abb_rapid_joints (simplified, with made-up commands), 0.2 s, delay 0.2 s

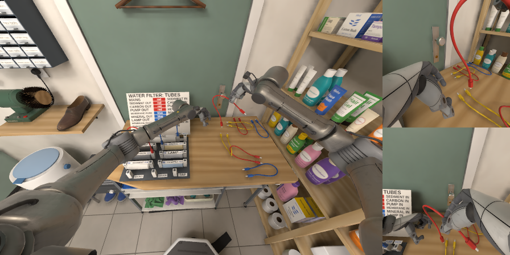R joints 54 50 -39 106 52 -68 77, 744 -165 1172, 7 53 -85, 99 -15 -1, 0, tips 19 46 123, 19 60 124, 7 48 68, -11 47 60. L joints 57 20 -50 70 64 -43 40, 771 -72 990, -18 -59 -79, -95 32 -3, 19, tips 16 -26 122, 17 -76 124, 7 -47 80, -11 -44 71. Torso joints 831. Base. Head 3 43. Camera 140 4 1535, 72 4 -69, 6 -100 0
T_ROB_R: MoveAbsJ [53.5,50.4,-38.8,106.3,52.4,-67.7,77.1], v10, fine, tool0;
T_ROB_R: g_MoveTo 0.0;
T_ROB_R: Set_thumb [18.7,45.7,123.3];
T_ROB_R: Set_index [19.2,59.8,123.9];
T_ROB_R: Set_middle [7.0,48.4,67.8];
T_ROB_R: Set_ring [-11.2,46.9,60.3];
T_ROB_L: MoveAbsJ [56.8,20.3,-50.2,70.3,63.9,-42.6,40.2], v10, fine, tool0;
T_ROB_L: g_MoveTo 19.4;
T_ROB_L: Set_thumb [15.7,-26.0,121.8];
T_ROB_L: Set_index [17.2,-76.0,123.5];
T_ROB_L: Set_middle [6.6,-47.2,79.8];
T_ROB_L: Set_ring [-11.0,-43.7,71.2];
Set_torso [831.3];
Set_base [0.0,0.0,0.0];
Set_head [3.5,43.2];

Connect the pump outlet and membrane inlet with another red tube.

T_ROB_R: Set_thumb [22.5,74.3,105.8];
T_ROB_R: Set_index [24.9,33.4,105.4];
T_ROB_R: Set_middle [7.0,47.9,68.2];
T_ROB_R: Set_ring [-11.1,46.2,60.4];
T_ROB_L: MoveAbsJ [56.9,15.3,-47.8,65.2,68.9,-40.3,39.9], v200, fine, tool0;
T_ROB_L: g_MoveTo 19.5;
T_ROB_L: Set_thumb [15.3,-25.3,122.0];
T_ROB_L: Set_index [17.3,-76.5,123.2];
T_ROB_L: Set_middle [6.6,-47.2,79.6];
T_ROB_L: Set_ring [-11.1,-43.9,71.0];
